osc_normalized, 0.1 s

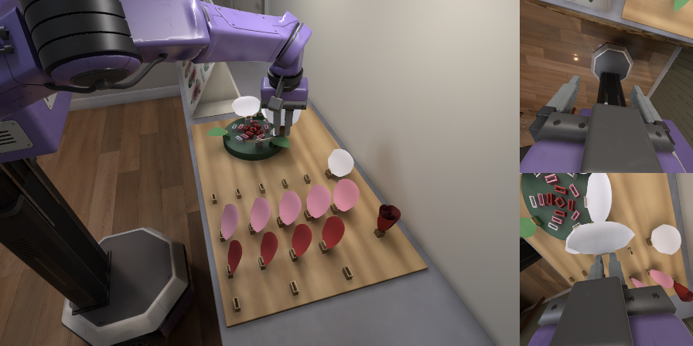R 602 -195 145, 4 9 -100, 93 -36 0, 13. L 270 107 257, 0 0 -100, 0 -100 0, 94. Base. Camera 387 -716 557, 21 68 -71, 95 -30 -1

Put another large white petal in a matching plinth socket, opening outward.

[-0.026, 0.041, 0.003, 0.000, -0.001, 0.226, 0.79, 0.000, 0.000, 0.000, 0.000, 0.000, 0.000, -1.00, 0.000, 0.000, 0.000]
